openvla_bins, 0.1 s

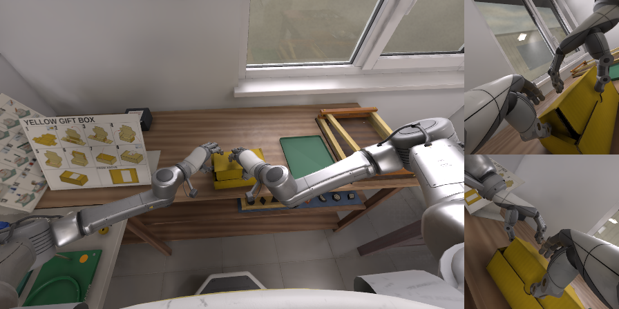R 23 53 719, -21 30 93, -49 -86 17, 65, tips 12 11 134, 25 93 136, 7 92 135, -11 94 131. L -67 26 750, 42 15 89, -40 91 4, 51, tips 14 -21 133, 25 -89 135, 6 -88 135, -11 -89 132. Base. Camera 702, 0 -63 -78

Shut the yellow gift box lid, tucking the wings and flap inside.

128 127 129 128 128 128 161 128 128 128 128 128 129 128 128 128 128 128 128 128 128 128 128 128 128 162 127 130 127 128 128 128 128 128 128 128 128 128 128 128 128
